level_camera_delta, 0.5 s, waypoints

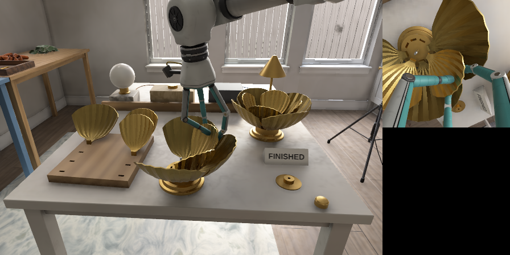R 34 305 588, 13 99 8, 86 -15 50, 34, tips 0 11 189, 23 18 200, -23 18 200. Base. Camera 418, 0 43 90, 100 1 0

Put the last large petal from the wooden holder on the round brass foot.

R501500500500500500531t500457509i516506499m483506499
